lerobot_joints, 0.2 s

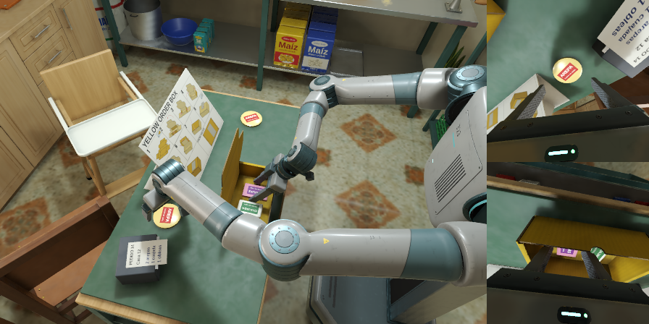R joints 63 20 -85 111 35 -93 85, 614 -20 33, 50 1 -87, -2 100 0, 71. L joints 83 16 -89 45 86 -64 -1, 878 148 96, 30 -17 -94, 50 87 0, 118. Torso joints 736. Base. Camera 524 606 1004, 13 -60 -79, -97 -24 2
{"right_j1.pos": 63.0, "right_j2.pos": 20.3, "right_j3.pos": -84.7, "right_j4.pos": 110.7, "right_j5.pos": 34.5, "right_j6.pos": -92.6, "right_j7.pos": 85.0, "right_grip.pos": 56, "left_j1.pos": 82.9, "left_j2.pos": 16.0, "left_j3.pos": -89.4, "left_j4.pos": 45.1, "left_j5.pos": 86.2, "left_j6.pos": -64.0, "left_j7.pos": -0.7, "left_grip.pos": 92, "t1.pos": 736.1, "forward.pos": 0.0, "left.pos": 0.0, "turn_left.pos": 0.0}

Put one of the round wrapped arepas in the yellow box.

{"right_j1.pos": 64.7, "right_j2.pos": 20.3, "right_j3.pos": -83.6, "right_j4.pos": 112.5, "right_j5.pos": 36.6, "right_j6.pos": -94.8, "right_j7.pos": 85.3, "right_grip.pos": 56, "left_j1.pos": 82.8, "left_j2.pos": 16.0, "left_j3.pos": -89.4, "left_j4.pos": 45.1, "left_j5.pos": 86.2, "left_j6.pos": -63.9, "left_j7.pos": -0.7, "left_grip.pos": 92, "t1.pos": 737.4, "forward.pos": 0.0, "left.pos": 0.0, "turn_left.pos": 0.0}
